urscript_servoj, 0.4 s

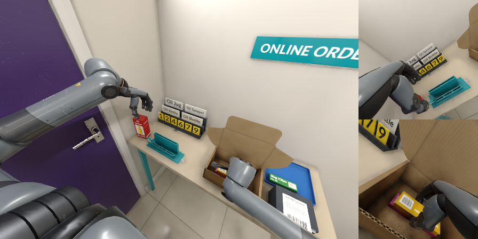R joints 40 36 -68 113 12 -84 83, 524 -18 38, 2 0 -100, 100 -4 2, 36, tips 16 19 124, 26 71 125, 6 71 125, -15 71 121. L joints -38 81 56 133 85 -74 29, 433 410 312, 1 -3 -100, -100 0 -1, 54, tips 17 -12 124, 27 -82 125, 6 -82 125, -16 -82 121. Torso joints 662. Base. Camera 125 43 611, 69 40 -60, 50 -87 0
servoj([0.7050, 0.6330, -1.1891, 1.9673, 0.2133, -1.4676, 1.4402]) # right
rq_move(160) # right
set_thumb([0.016, 0.019, 0.124]) # right
set_index([0.026, 0.071, 0.125]) # right
set_middle([0.006, 0.071, 0.125]) # right
set_ring([-0.015, 0.071, 0.121]) # right
servoj([-0.6555, 1.4101, 0.9804, 2.3294, 1.4800, -1.2877, 0.5067]) # left
rq_move(112) # left
set_thumb([0.017, -0.012, 0.124]) # left
set_index([0.027, -0.082, 0.125]) # left
set_middle([0.006, -0.082, 0.125]) # left
set_ring([-0.016, -0.082, 0.121]) # left
set_torso([0.662])
set_base([0.000, 0.000, 0.0000])

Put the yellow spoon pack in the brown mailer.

servoj([0.7094, 0.6572, -1.1731, 2.0056, 0.2296, -1.4604, 1.4094]) # right
rq_move(148) # right
set_thumb([0.016, 0.016, 0.124]) # right
set_index([0.026, 0.074, 0.125]) # right
set_middle([0.006, 0.074, 0.125]) # right
set_ring([-0.015, 0.075, 0.121]) # right
servoj([-0.5935, 1.3171, 0.8473, 2.2973, 1.5933, -1.0761, 0.4967]) # left
rq_move(185) # left
set_thumb([0.017, -0.028, 0.124]) # left
set_index([0.025, -0.071, 0.125]) # left
set_middle([0.006, -0.070, 0.125]) # left
set_ring([-0.015, -0.071, 0.121]) # left
set_base([0.000, 0.000, 0.0001])
